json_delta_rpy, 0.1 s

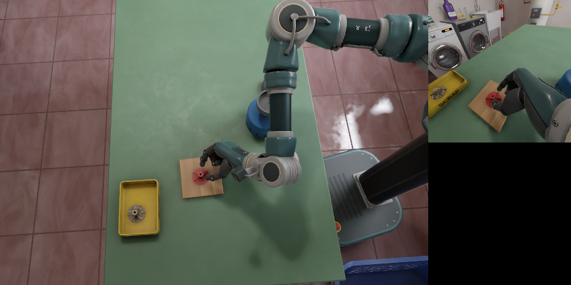R 625 -112 46, 64 7 -77, 11 -99 0, 12, tips 15 28 124, 16 66 125, 6 43 73, -10 40 66, -21 39 59. Base. Camera 676 133 915, -10 -34 -94, -96 28 0

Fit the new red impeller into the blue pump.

{"arm": {"position": {"x": 3.7, "y": 0.1, "z": -5.6}, "grip": 0.12}}
